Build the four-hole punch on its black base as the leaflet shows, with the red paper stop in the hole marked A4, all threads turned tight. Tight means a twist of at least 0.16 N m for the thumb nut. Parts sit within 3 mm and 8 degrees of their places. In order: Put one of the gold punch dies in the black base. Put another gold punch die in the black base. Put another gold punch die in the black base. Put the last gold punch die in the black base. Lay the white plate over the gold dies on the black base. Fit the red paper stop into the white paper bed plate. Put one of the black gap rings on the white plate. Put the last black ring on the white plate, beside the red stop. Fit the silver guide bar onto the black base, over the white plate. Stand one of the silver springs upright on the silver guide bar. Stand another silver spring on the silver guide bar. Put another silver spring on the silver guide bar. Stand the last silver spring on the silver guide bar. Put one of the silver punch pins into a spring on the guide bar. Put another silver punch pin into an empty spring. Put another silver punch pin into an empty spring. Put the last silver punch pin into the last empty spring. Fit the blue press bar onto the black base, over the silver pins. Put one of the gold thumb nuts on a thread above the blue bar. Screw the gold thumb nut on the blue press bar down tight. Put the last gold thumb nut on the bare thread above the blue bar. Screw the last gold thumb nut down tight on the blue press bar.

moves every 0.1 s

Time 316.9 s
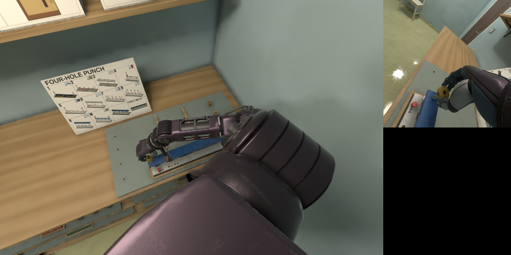C560 R452664311500600500401500487023t513520604i520556605m505554605r491535547l482535543e539605315 E452560

hold
hold
R499502499
R499504499
R499506499
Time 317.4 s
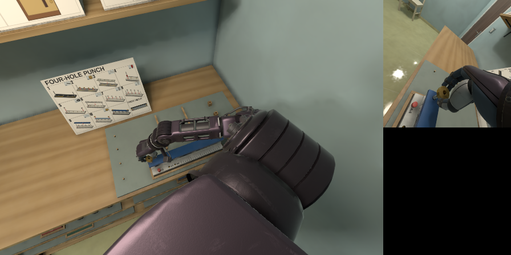C560 R452666311500600500401500487023t513520604i520556605m505554605r491535547l482535543e539605315 E452560

R500506500
R500506500
R500506499
R499506499
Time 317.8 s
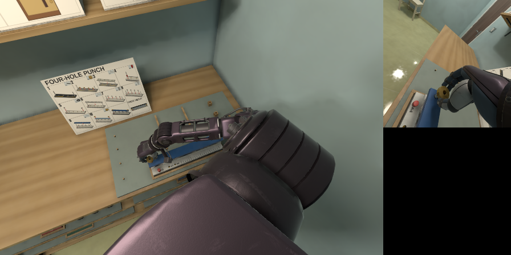C560 R452668311500600500401500487023t513520604i520556605m505554605r491535547l482535543e539605314 E452560

R499506499
R499505499i498494498m501493497r500501500
R499505499
R500505499
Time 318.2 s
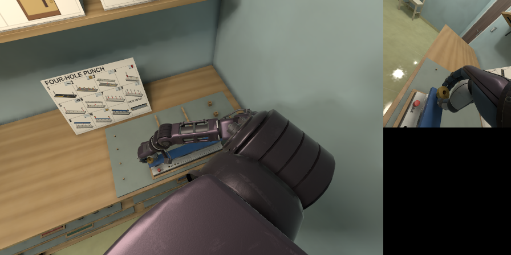C560 R452670311500600500401500487023t513519604i519556605m506554605r491536547l482535543e538606314 E452560

R500505499
R500506499
R500504499
hold
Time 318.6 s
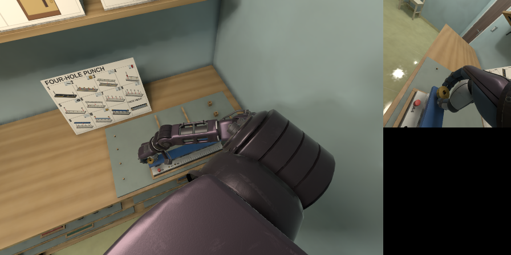C560 R452672311500600500401500487023t513519604i519556605m506555605r491536547l482535543e537607313 E452560

hold
R500500498500517500500
R499500498500535500500
R500500498501546500500
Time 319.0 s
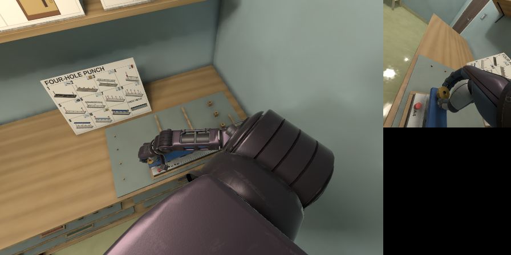C560 R452672311500600499401500515023t511519604i519556605m506555605r491536547l482535543e539611306 E452560

R500499498501549500500
R500499499501549500500
R500499499501547500500
R501499499501531500500
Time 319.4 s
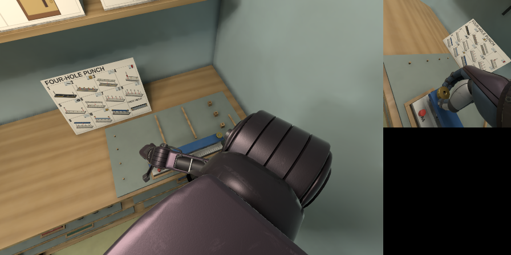C560 R452672311500600500428500569023t511520604i519556605m506555605r491536547l482535543e535621281 E452560

R500499498501515500500
hold
Rt504512498i500494499m499491497
hold
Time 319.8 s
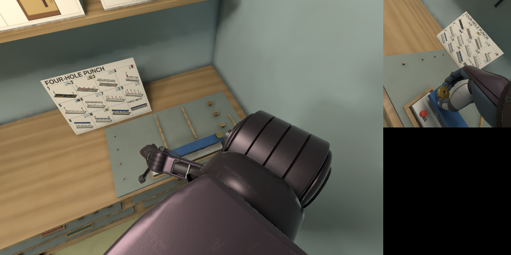C560 R452672311500600500433500574023t512520604i520556605m506555605r491536547l482535543e533622275 E452560

Rt502506499i500497499m499496498
R499499499t499500500i499500500m501500500
R499498498t499498500i499502500m501502500
R500498498t499496500i499504500m501504500
Rt500490500i500511500m500513500r500500501l500500501
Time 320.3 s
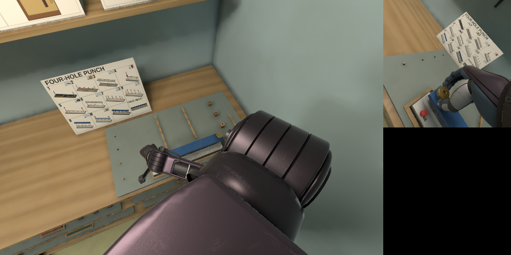C560 R452672311500600500433500574028t511518604i519559605m506558605r491536547l482535543e533622275 E452560

Rt501491500i500512500m499514499r500499504l501498502
R499500499i501508500r500499503l500499504
Rm499503500r500498505l500499503
R503500495r500499504
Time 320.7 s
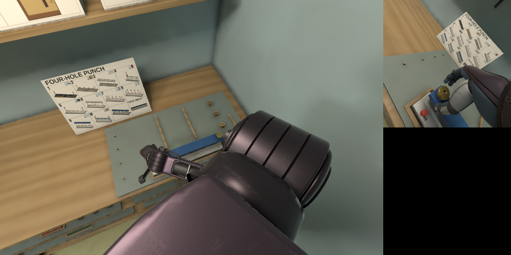C560 R453672311500600500433500574049t512509604i520570605m505572605r491535551l482533546e533622275 E452560

R509500488r500499504l500500501
R512500488m500499500r500500502l500500501
R510500497
R510501504m500496500r500500501l501500501
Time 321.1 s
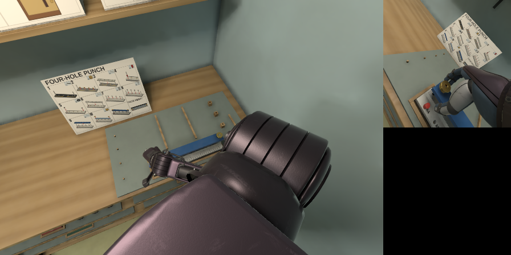C560 R456672309499600500432499574052t512509604i521574605m505573605r491534555l481533548e537622273 E452560

R513501505499500499500i499494500m500494500l501500501
R516501501i498493500l500500501
R516501494i498490500m500499500l500500501
R513501487i498487500m500501500l500500501
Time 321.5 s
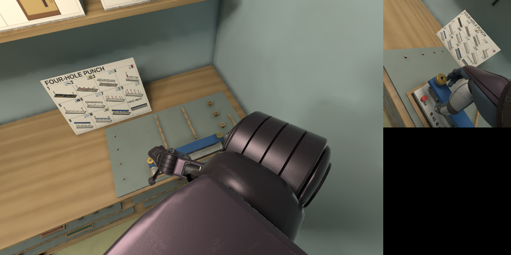C560 R462672309500600500433500574052t512509604i519577605m505569606r492534556l482533549e541620273 E452560

R506500481i499485500
R498500479i500485500
R490500482i502492500l500500501
R488501488i502501500
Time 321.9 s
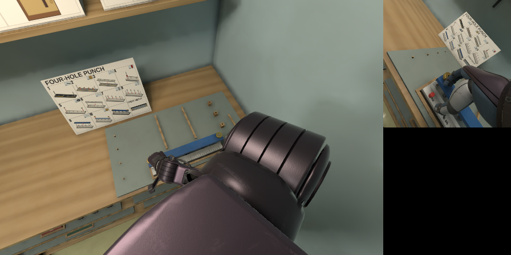C560 R461672303500600500433500574044t512509604i518562605m504568605r492534556l482533550e542621269 E452560

R488501490i502506500e493502501
R486501492i501507500e492502507
R483501496m502505500e489503511
R482502503e487503511
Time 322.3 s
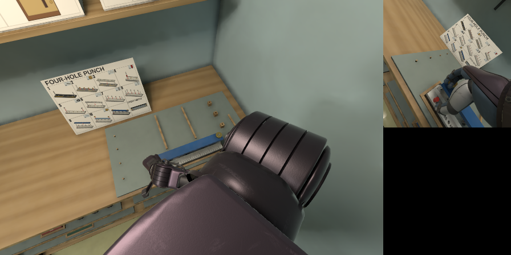C560 R456672300500600500433500574045t512509604i520569605m505564604r492534556l482533550e538621270 E452560

R484502509m502508501
R489502514m501510502
R497501518m500511502
R504501517m500510501
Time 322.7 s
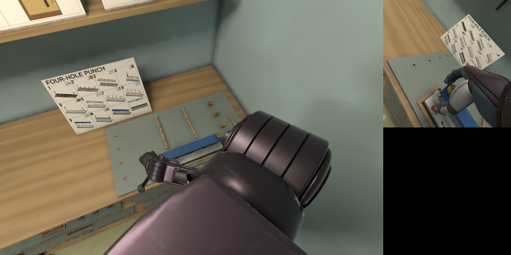C560 R453672305500600500432500573050t512509604i520569605m508573606r492534556l482533550e535622274 E452560

R510501514
R512501510m498500500
R510500509m497497500
R511500509m497494500
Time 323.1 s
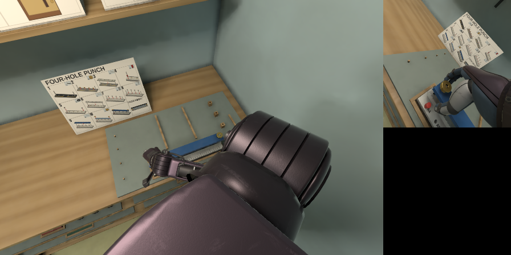C560 R456672309500600499432500573054t512509604i522575605m506576605r492534556l482533550e538621276 E452560

R513501507i498494500m498494500
R516501501i497492501m500495500
R516501494i497490501
R512500487i498488501
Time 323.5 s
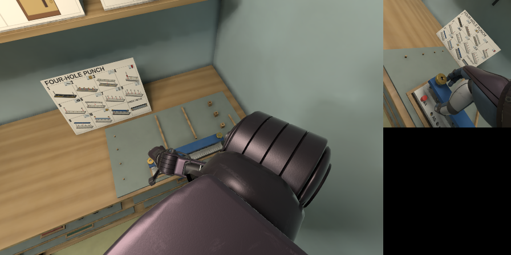C560 R462672309500600500433500574052t512509604i518576605m505570605r492534556l482533550e542620276 E452560

R506501481i500486500
R498500480i502487500
R491500482i503492499
R488500488i502502500
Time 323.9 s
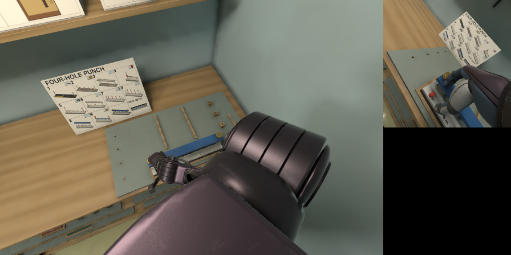C560 R461672303500600500433500574044t512509604i519562605m504569605r492534556l482533550e543620272 E452560

R487501490i501506500
R486501493i501507500
R483501496i500504500
R482502502m502506501
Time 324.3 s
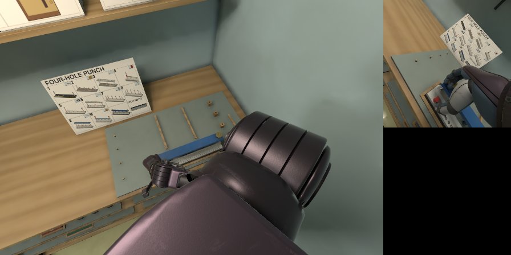C560 R456672301500600500433500574045t512509604i520569605m505564604r492534556l482533550e538621270 E452560

R484502509m502508501
R490502515m502510501
R497501518m501511501
R505501517m500510501
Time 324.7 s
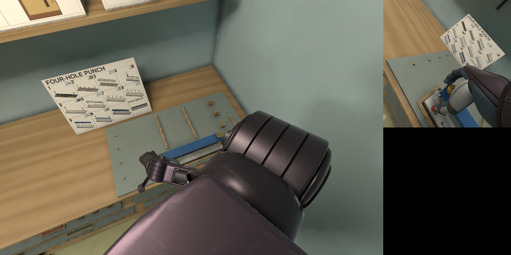C560 R453672305500600500432500574050t512509604i520569605m508573605r492534556l482533550e535622273 E452560

R510501513
R512501509
R509500508m498496500
R510500508m497494500e510497509
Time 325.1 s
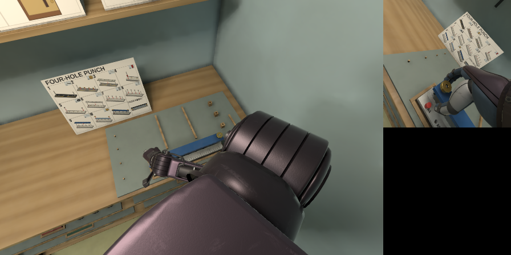C560 R456673308500600499432500573054t512509604i522575605m507576605r492534556l482533550e538621275 E452560

R513500507i498494500m497493500
R517501502i497493500m499495500
R517501494i497490500
R513501486i498488500
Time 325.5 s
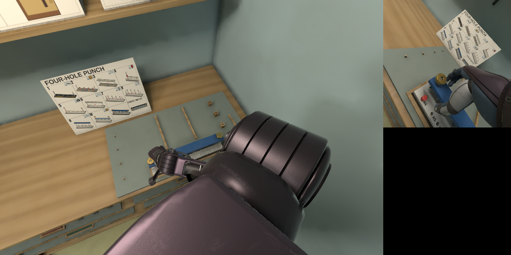C560 R461673309500600500433500574052t512509604i519577605m505570605r492534556l482533550e542620276 E452560

R506500481i500487500
R498500480i502488500
R490500483
R488500488i502502500
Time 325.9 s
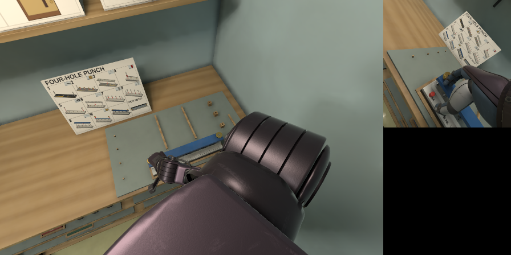C560 R461673303500600500433500574044t512509604i519563605m504568605r492534556l482533550e543620272 E452560

R487500490i501505500m501500500
R485501492i501506500
R482501496m502505500
R482501502m502507501
